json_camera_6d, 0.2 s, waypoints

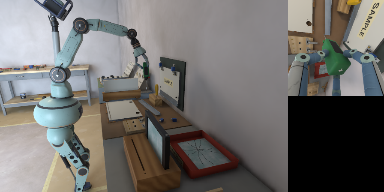R 11 -232 1312, 41 87 28, 91 -38 -15, 43, tips 0 -27 146, 23 15 146, -28 19 146. Base. Camera 1374, -2 -95 -30
{"arm": {"position": [0.011, -0.232, 1.312], "rotation": [0.025, -0.315, 0.949, 0.913, -0.380, -0.150], "gripper": 0.043, "thumb": [0.000, -0.027, 0.146], "index": [0.023, 0.015, 0.146], "middle": [-0.028, 0.019, 0.146]}, "base": [0.000, 0.000, 0.000]}

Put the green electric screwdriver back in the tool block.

{"arm": {"position": [0.013, -0.242, 1.366], "rotation": [0.013, -0.319, 0.948, 0.913, -0.383, -0.142], "gripper": 0.029, "thumb": [-0.001, -0.014, 0.140], "index": [-0.013, 0.004, 0.126], "middle": [0.013, 0.003, 0.121]}, "base": [0.000, 0.000, 0.000]}
